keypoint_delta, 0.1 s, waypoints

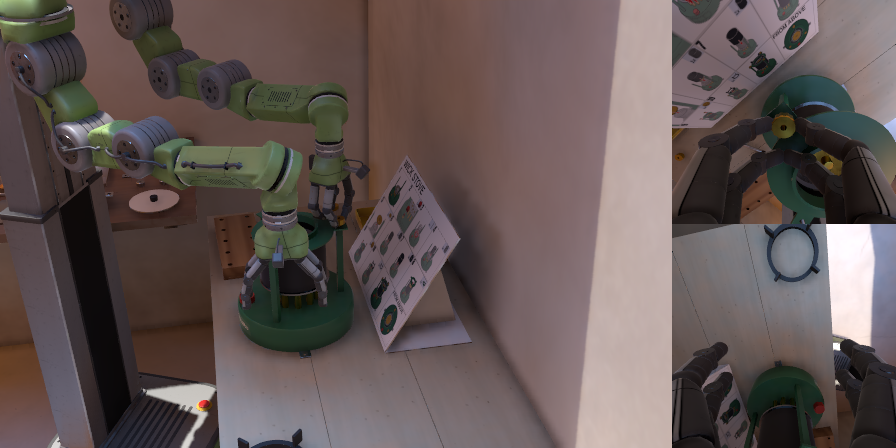R -110 784 1162, 0 100 0, -100 0 -2, 119, tips 19 -67 146, 18 68 147, -18 67 147, -18 -68 147. L -28 789 1469, 0 100 0, -52 0 -85, 19, tips 18 17 146, 18 -18 146, -18 -6 142, -18 6 142. Base. Camera 1034, -1 48 88, 100 2 0

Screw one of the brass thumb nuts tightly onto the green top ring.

R500500500505500500496500500t500499500i500501501m500501501r500500501 L506501506498500519501500482t500501500i500499500m500499500r500501500 B500500500
